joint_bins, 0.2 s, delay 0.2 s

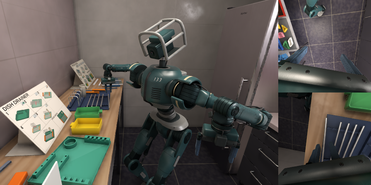R joints 93 135 -87 133 -89 96 -84, 139 -499 130, -1 -2 -100, 99 -15 0, 29. L joints 114 120 -91 133 -85 113 -131, 196 460 172, 0 -1 -100, -57 82 0, 110. Torso joints 365. Base. Camera 728 644 604, -59 -72 -35, -78 62 3

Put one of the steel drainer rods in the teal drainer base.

127 134 122 115 123 121 133 66 128 128 128 128 128 128 128 255 128 128 128 128
